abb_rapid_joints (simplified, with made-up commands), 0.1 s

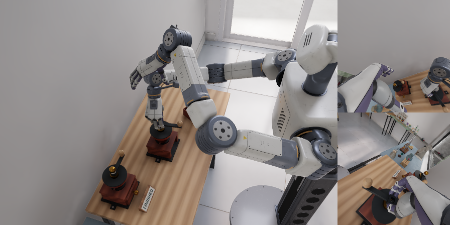R joints 58 22 -40 70 78 -94 -52, 603 -126 209, -10 -6 -99, 7 100 -7, 21, tips 15 26 124, 24 62 125, 6 62 125, -10 42 56, -22 42 51. L joints 111 5 -74 69 70 -98 60, 609 -48 545, 0 0 -100, -100 0 0, 96, tips 15 12 123, 21 -106 124, 4 -106 125, -13 -107 122, -28 -104 102. Torso joints 780. Base. Camera 444 772 1333, 9 -65 -76, -100 -7 -6
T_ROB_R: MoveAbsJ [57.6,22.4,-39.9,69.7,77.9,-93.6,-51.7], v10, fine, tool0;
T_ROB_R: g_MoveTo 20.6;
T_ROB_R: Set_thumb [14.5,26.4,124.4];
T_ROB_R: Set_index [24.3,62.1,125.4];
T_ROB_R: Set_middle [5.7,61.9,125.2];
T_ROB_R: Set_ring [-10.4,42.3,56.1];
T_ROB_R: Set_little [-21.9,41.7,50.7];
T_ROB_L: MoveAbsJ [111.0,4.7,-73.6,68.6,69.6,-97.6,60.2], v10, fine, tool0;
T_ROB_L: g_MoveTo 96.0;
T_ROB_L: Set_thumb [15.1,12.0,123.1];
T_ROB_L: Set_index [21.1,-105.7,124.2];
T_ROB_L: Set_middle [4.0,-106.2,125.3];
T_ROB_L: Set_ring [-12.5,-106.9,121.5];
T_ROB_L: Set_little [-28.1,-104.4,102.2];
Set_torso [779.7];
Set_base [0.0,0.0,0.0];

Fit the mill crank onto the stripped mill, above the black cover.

T_ROB_R: MoveAbsJ [57.0,22.4,-40.0,69.6,77.7,-93.1,-52.1], v40, fine, tool0;
T_ROB_R: g_MoveTo 6.1;
T_ROB_R: Set_thumb [16.8,49.4,117.4];
T_ROB_R: Set_index [22.3,50.7,121.5];
T_ROB_R: Set_middle [5.8,51.8,121.6];
T_ROB_R: Set_ring [-10.6,42.5,56.0];
T_ROB_R: Set_little [-21.2,40.8,51.1];
Set_base [0.0,0.1,0.0];
